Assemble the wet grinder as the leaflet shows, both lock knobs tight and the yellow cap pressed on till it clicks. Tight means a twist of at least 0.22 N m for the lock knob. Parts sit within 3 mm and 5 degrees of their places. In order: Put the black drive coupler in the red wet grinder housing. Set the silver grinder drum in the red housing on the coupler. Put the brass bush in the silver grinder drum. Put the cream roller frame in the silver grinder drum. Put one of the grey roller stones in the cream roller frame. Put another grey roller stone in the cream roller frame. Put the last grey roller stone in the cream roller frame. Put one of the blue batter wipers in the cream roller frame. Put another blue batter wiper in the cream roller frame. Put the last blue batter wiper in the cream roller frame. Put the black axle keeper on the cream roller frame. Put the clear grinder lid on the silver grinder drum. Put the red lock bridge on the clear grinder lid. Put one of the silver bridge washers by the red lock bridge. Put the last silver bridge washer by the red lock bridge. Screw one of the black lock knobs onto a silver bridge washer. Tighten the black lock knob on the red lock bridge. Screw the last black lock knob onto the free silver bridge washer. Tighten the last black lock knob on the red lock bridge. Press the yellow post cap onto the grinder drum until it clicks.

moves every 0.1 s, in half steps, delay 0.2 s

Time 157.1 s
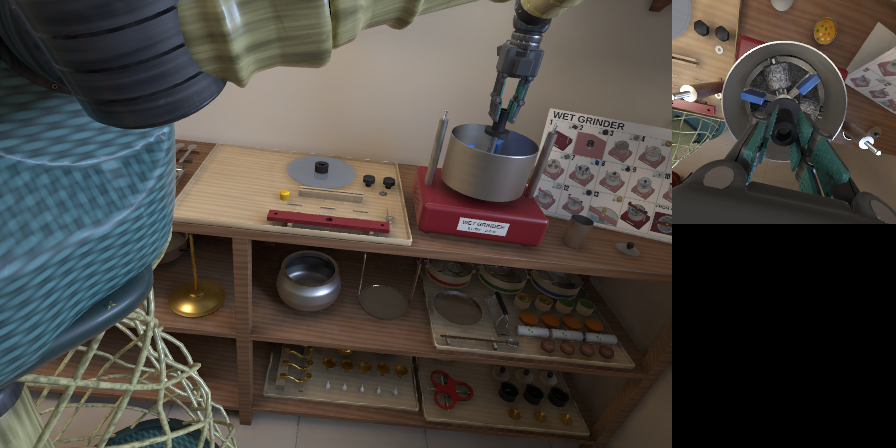C533 R609573499500600500599500489026e579484386

R498552499
R498540499
R500526500
R498518499
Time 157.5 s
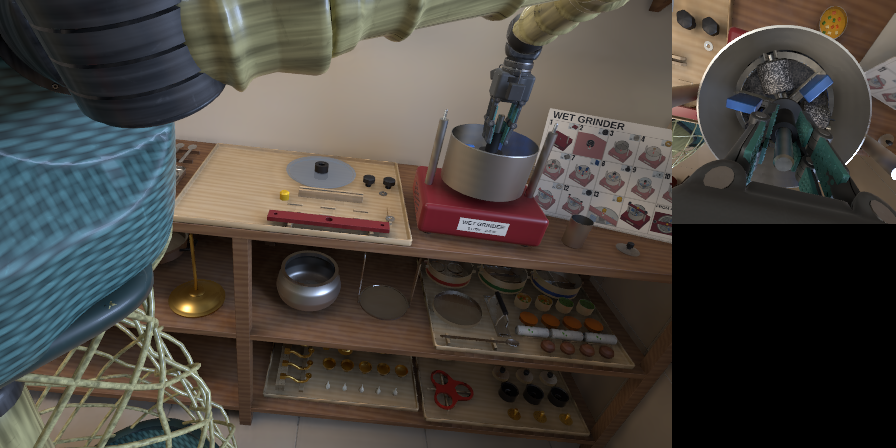C533 R609586499500600500599500489026e580491388

R498514499
R498508499
R499504502
R499502502
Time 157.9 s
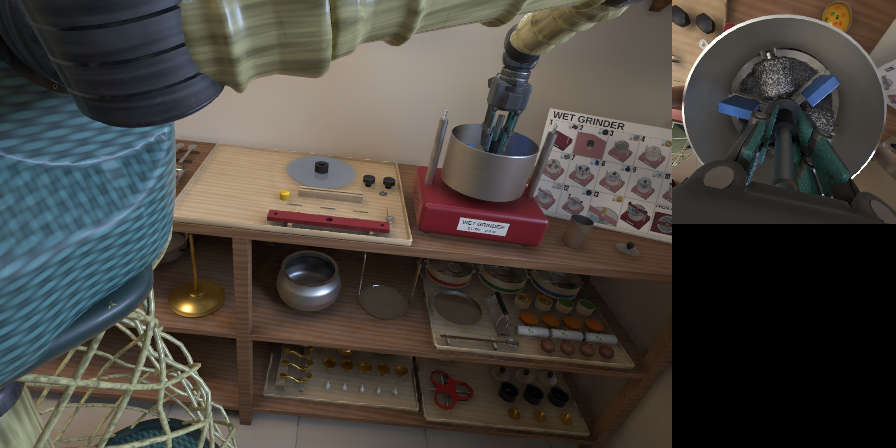C533 R609590499500600500599500489026e580493389

hold
hold
R498500499500500500515
hold
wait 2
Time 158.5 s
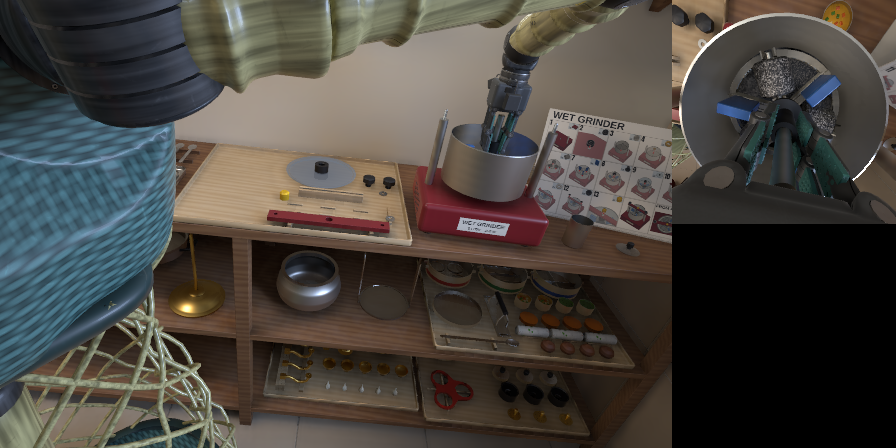C533 R609590499500600500599500489026e581493389

hold
hold
hold
hold
R499490502
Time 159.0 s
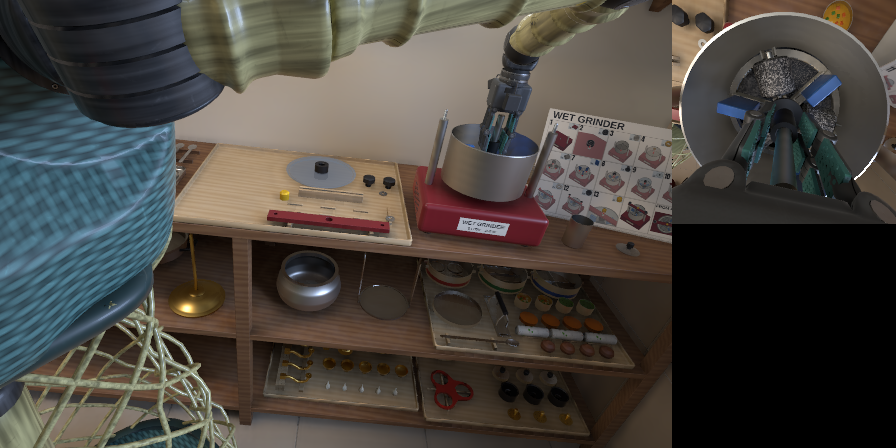C533 R609590499500600500599500489041e581493389

R499476502
R499452502
R498428499
R496410498
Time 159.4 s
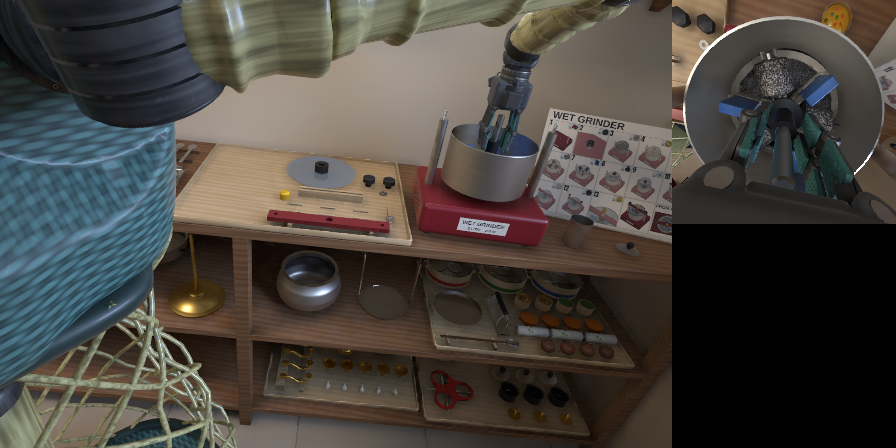C533 R609588499500600500599500489042e580492389

R496400500
R486404506500500500506
R470420516
R447450526e480462517
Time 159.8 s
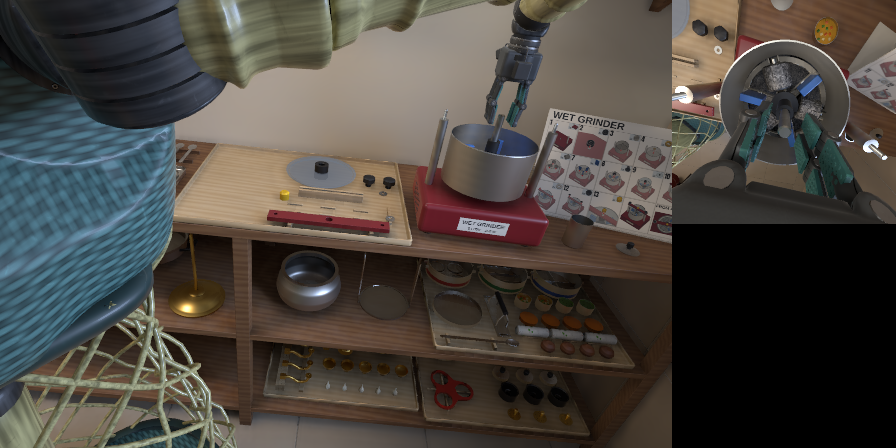C533 R608570499500600500599500489042e579484386

R425484535e480474528
R412512539
R412530539
R414538540500500500506
